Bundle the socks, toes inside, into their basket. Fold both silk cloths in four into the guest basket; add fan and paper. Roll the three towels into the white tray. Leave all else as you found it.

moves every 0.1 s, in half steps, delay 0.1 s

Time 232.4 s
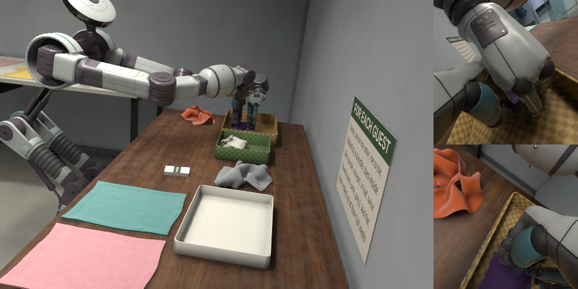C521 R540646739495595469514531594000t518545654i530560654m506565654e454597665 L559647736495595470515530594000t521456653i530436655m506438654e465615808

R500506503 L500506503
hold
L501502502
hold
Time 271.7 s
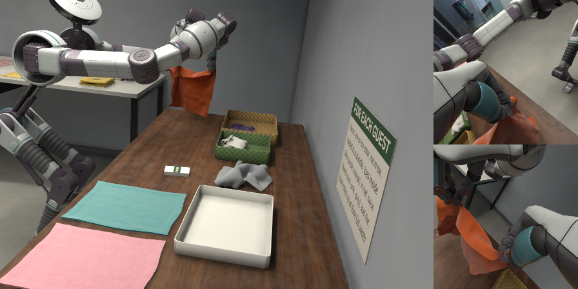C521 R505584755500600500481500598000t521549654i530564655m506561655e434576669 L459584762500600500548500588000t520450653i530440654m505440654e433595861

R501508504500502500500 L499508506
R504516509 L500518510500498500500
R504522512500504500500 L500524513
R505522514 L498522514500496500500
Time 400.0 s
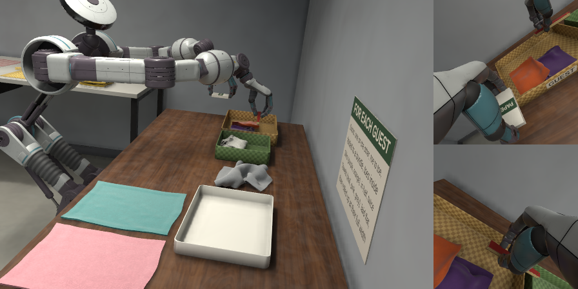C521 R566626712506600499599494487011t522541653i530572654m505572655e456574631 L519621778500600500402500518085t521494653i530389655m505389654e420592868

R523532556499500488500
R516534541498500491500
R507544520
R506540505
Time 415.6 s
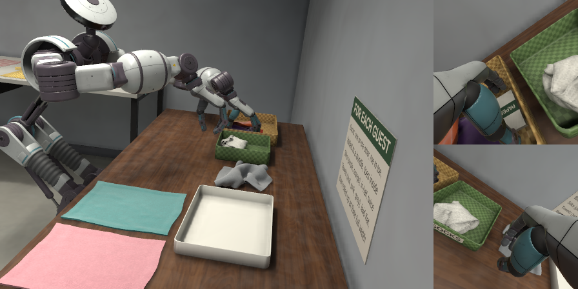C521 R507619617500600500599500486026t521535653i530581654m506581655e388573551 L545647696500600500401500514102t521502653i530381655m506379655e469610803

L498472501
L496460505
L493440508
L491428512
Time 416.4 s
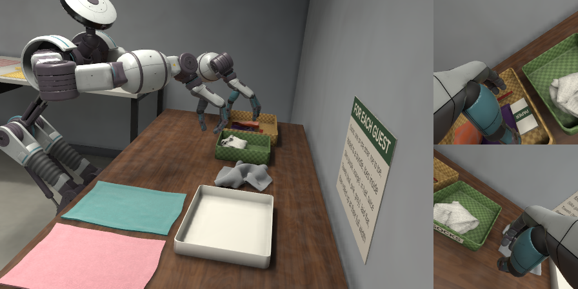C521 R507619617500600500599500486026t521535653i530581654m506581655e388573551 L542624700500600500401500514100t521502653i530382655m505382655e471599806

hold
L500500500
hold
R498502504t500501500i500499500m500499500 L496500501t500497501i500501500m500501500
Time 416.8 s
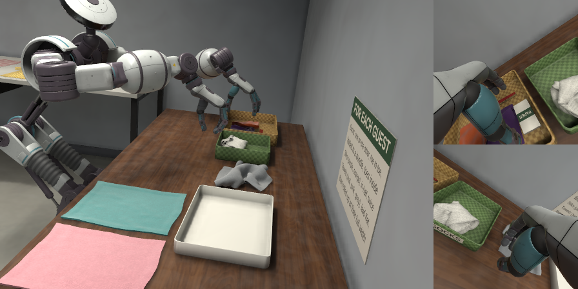C521 R507619617500600500599500486026t521535653i530581654m506581655e388573551 L542621700500600500401500514100t521502653i530382655m505382655e471598806

R493506530500502500500 L473504508t500494501i500505500m500505500
R489510561 L452508516500502500500t500490500i500508500m500508500
R486514581500502500500e536496518 L439510522t500490500i500510500m500510500
R485514582e537494519 L437510526t500491500i500511500m500511500
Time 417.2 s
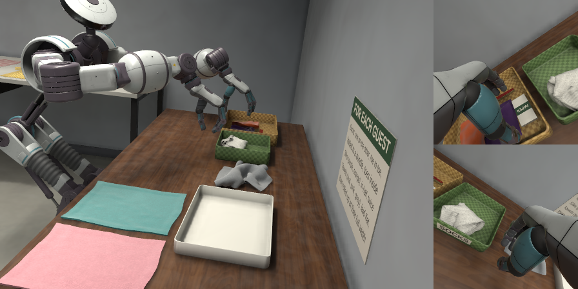C521 R505621627500600500599500485024t521536653i530580654m506580655e393573553 L534623703501600500401501515084t521493654i530389655m505389655e468600811

R485514579500502500500e544496524 L436510521500502503500t500492500i500511500m500511500
R484516578500504500500e545498526 L435512520500504503500t500491500i500511500m500511500e480506540
R485516579e546496528 L436510521501504502500t500492500i500511500m500511500
R486514581500502500500 L437508523t500491500i500511500m500511500
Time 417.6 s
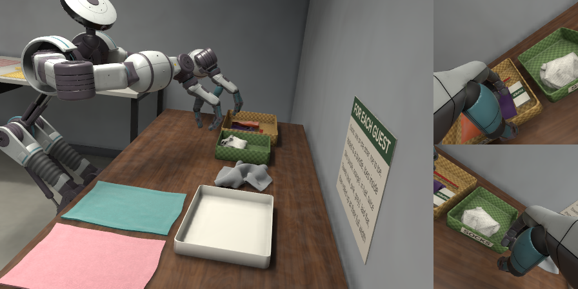C521 R502624641500600500599500483024t521536653i530580654m506580655e399573557 L523625706500600500401501516063t521485654i530401655m505401655e466601817

R485516579 L436512521501502502500t500491500i500511500m500512500
R487514575500502500500 L441510518t500491500i500511500m500512500
R492510549 L461506512500502503500t500490500i500506500m500506500
Lt500489500i500506500m500506500
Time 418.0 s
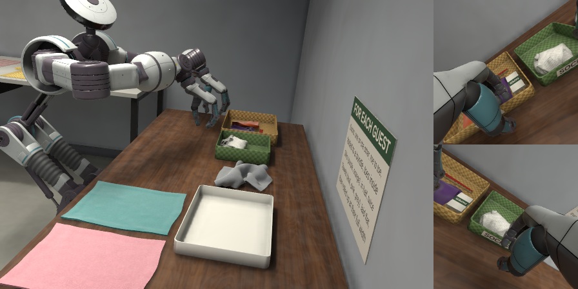C521 R500627658500600500598500482024t521536653i530580654m506580655e411573564 L510627711501600500402501518037t521473654i529416655m506416655e461603825

Lt500497499i500503499m500503499
Lt501489497i500511498m500507498
Lt500498500i500502500m500501500
Lt500496500i500501500m500501500
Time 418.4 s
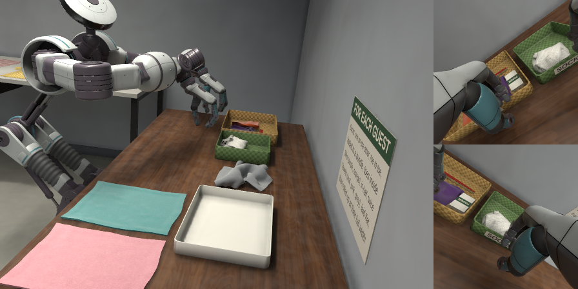C521 R500627658500600500598500482024t521536653i530580654m506580655e411573564 L509626711500600500402500518022t522464652i529423654m506421654e461603825

R500500503 L501500502t501489497i500505498m500503499
R501500504 L501500502t500501500i500498500m500499500
Lt500503501
Lt499507502
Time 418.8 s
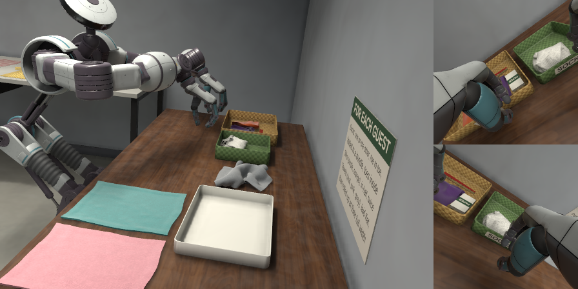C521 R500627658500600500598500482024t521536653i530580654m506580655e411573565 L510626711500600500402500518020t522462652i529422654m506421654e461603825

hold
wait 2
B499498500
B499496500
B498494500
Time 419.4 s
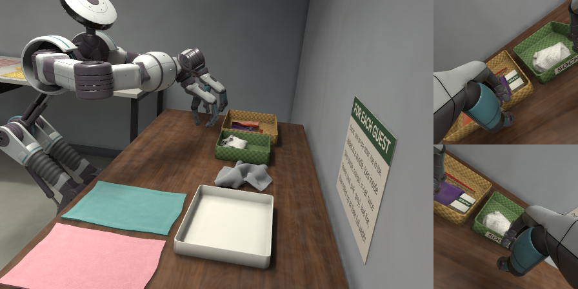C521 R500627658500600500598500482024t521536653i530580654m506580655e411573565 L509627711500600500402500518024t521464653i530420654m505420654e461603825

B497492500
B496490500
B496488501
B496486501
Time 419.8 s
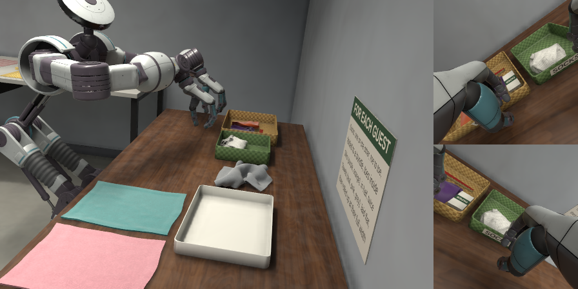C521 R497627654500600500598500482024t521536653i530580654m506580655e409573561 L507626707500600500402500518024t521464653i530420654m505420654e458603821

B495484501
B494482500
B493480500
R499498498 B492478501
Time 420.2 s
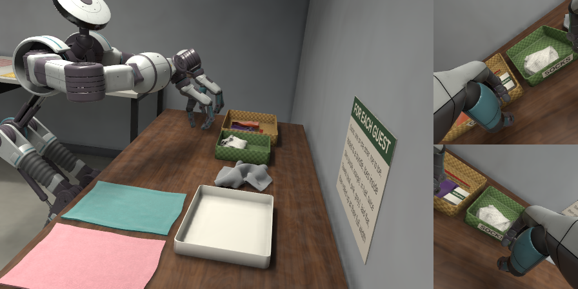C521 R495627649500600500598500482024t521536653i530580654m506580655e407573556 L504627702500600500402500518024t521464653i530420654m505420654e456603817

B492476501
B492474501
B491472501
B490471501
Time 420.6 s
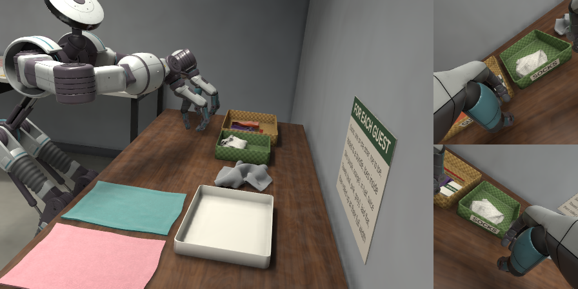C521 R489627639500600500598500482024t521536653i530580654m506580655e401573545 L499627692500600500402500517024t521464653i530420654m505420654e449603805

B489470501
B489468501
B489466501
B489465501
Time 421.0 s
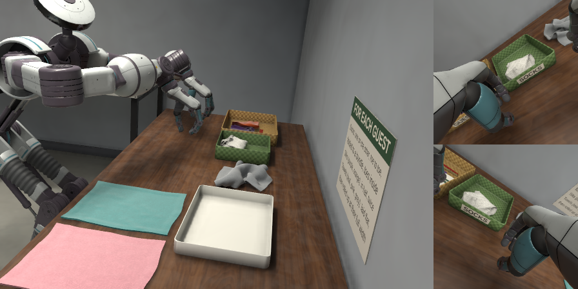C521 R483626629500600500598500483024t521536653i530580654m506580655e396573536 L493626682500600500401500517024t521464653i530420654m505420654e444603797

B488464501
B487463501
B487462501
B487461502
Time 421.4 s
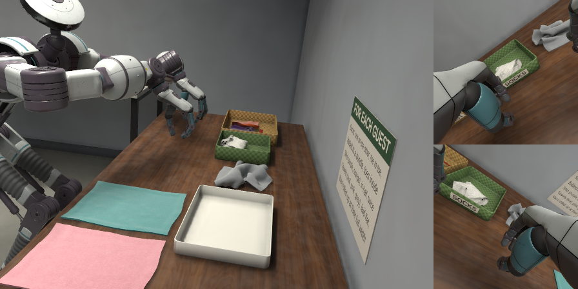C521 R475626614500600500599500483024t521536653i530580654m506580655e387573519 L484626667500600500401500517024t521464653i530420654m505420654e434603780

B487460502
B486459501
B486458501
B486457501
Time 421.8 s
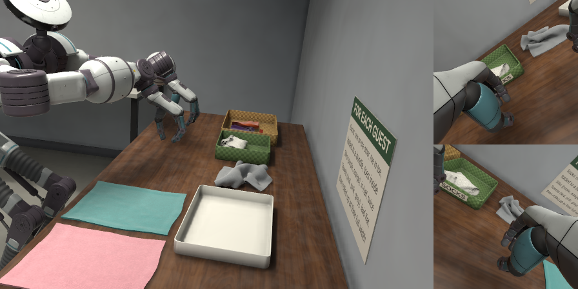C521 R467627599500600500599500483024t521536653i530580654m506580655e380573504 L476627652500600500401500516024t521464653i530420654m505420654e425603765

B486457502
B485457501
B485457502
B485457501
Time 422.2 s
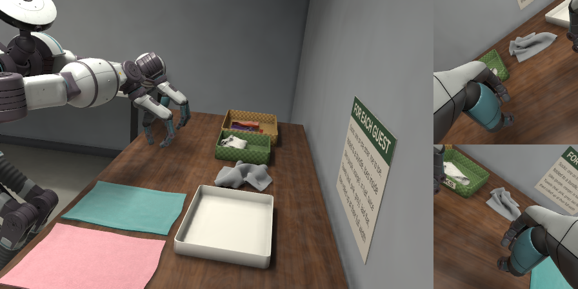C521 R458627583500600500599500484024t521536653i530580654m506580655e371573488 L467627636500600500401500516024t521464653i530420654m505420654e416603750

B486456502
B486456501
B486456502
B485457501
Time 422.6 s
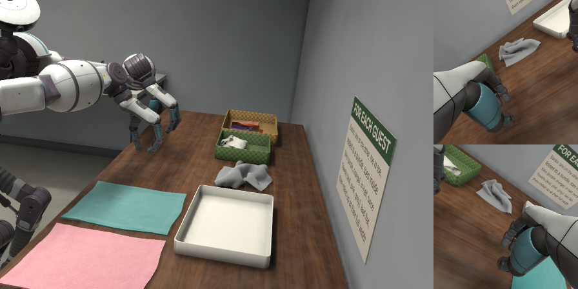C521 R450627567500600500599500484024t521536653i530580654m506580655e364573472 L459627620500600500401500516024t521464653i530420654m505420654e407603733

B485458502
B486458501
B486458501
B486459501
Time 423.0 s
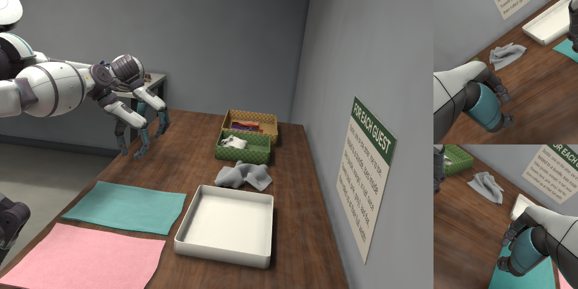C521 R442626552500600500599500485024t521536653i530580654m506580655e356573456 L450626605500600500401500515024t521464653i530420654m505420654e398603718

B486460502
B487461502
B487461501
B488462501
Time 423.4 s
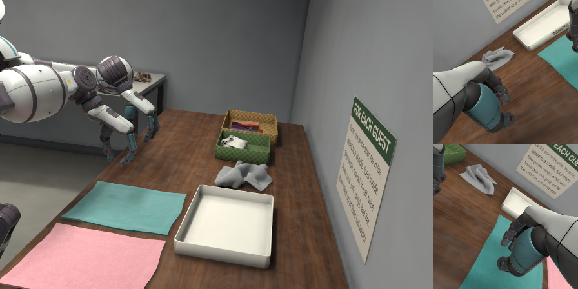C521 R434626538500600500599500485024t521536653i530580654m506580655e348573441 L442626591500600500401500515024t521464653i530420654m505420654e390603703

B488464501
B488465501
B488466501
B489468501
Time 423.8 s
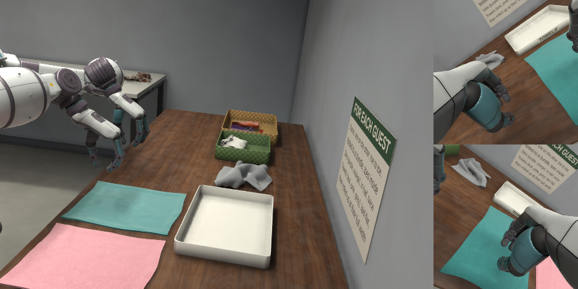C521 R427627525500600500599500485024t521536653i530580654m506580655e342573428 L435626578500600500401500515024t521464653i530420654m505420654e382603690

B490469501
B491471501
B491472501
B491474501
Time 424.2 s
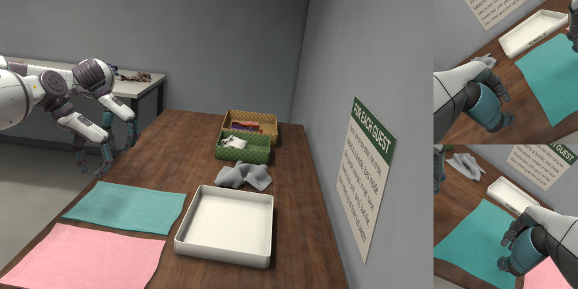C521 R422627515500600500599500486024t521536653i530580654m506580655e338573419 L430626568500600500401500514024t521464653i530420654m505420654e378603682

B492476501
B492478501
B493480501
B494481501
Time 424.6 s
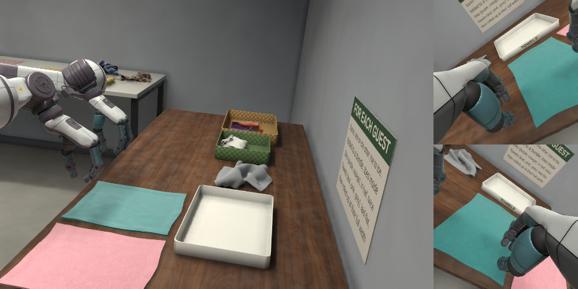C521 R418627506500600500599500486024t521536653i530580654m506580655e333573410 L425626559500600500401500514024t521464653i530420654m505420654e373603672

B495483500
B495485500
B496488500
B496490501
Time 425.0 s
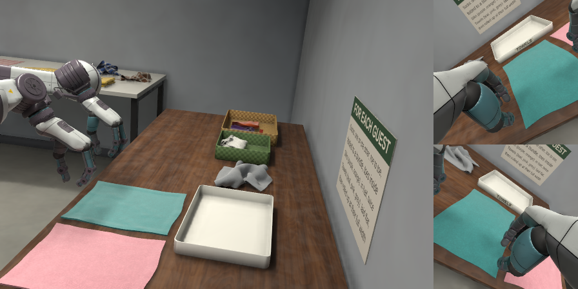C521 R414627500500600500599500486024t521536653i530580654m506580655e330573403 L422626553500600500401500514024t521464653i530420654m505420654e369603665

B497492500
B498494500
B499496500
hold
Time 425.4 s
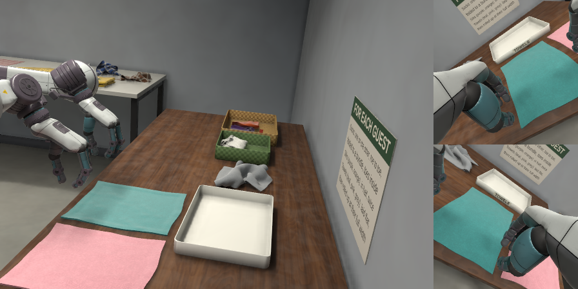C521 R413626497500600500599500486024t521536653i530580654m506580655e328573400 L421626550500600500401500514024t521464653i530420654m505420654e367603662

hold
hold
R504522505500498500500 L502522493500504500500
R507542510500494500500 L506544485500510500500
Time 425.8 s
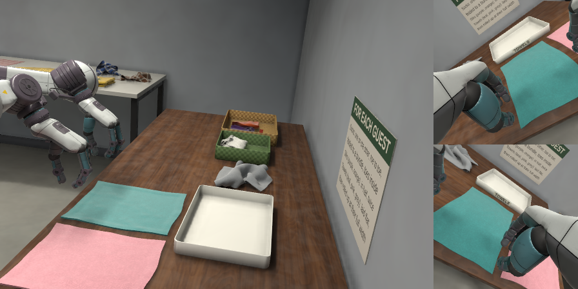C521 R413627498500600500599500486024t521536653i530580654m506580655e328573400 L421627551500600500401500514024t521464653i530420654m505420654e367603662

R511558511500492503500 L510560480500514500500
R511554511498492501500 L512556483500512500500
R506546508500496500500e506516505 L506548491500508500500
R501536504 L500538497
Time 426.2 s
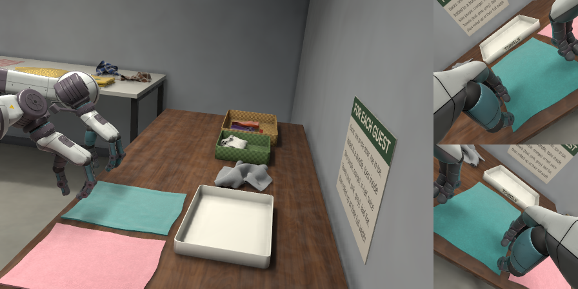C521 R415638500499600499600501491024t521536653i530580654m506580655e331578401 L423638547499600500402499522024t521464653i530420654m505420654e367608662

R498530501 L499530498
R498532501 L499532498e495510504
R500532500 L502534499
R502530499 L500530500
